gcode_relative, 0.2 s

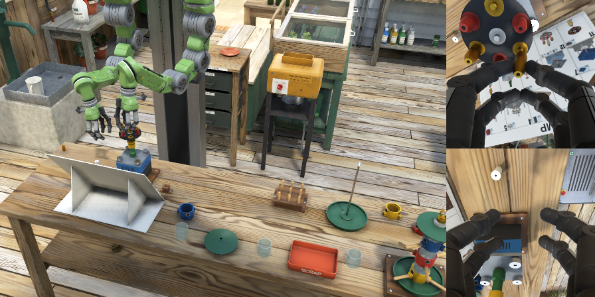R 460 -148 170, 0 20 -98, -100 0 0, 44, tips 18 -30 147, 18 30 147, -18 30 147, -18 -30 146. L 561 36 299, 17 -10 -98, 50 87 0, 10, tips 18 11 146, 18 -15 147, -18 -6 143, -18 6 143. Base. Camera 1894 823 1270, -78 -22 -58, -28 96 1

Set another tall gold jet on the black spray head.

T1 G91 G1 X0.0 Y0.0 Z0.0 A0.0 B0.0 C0.0 S43.6
T2 G91 G1 X0.4 Y0.0 Z-0.3 A-1.0 B0.1 C0.0 S0.0
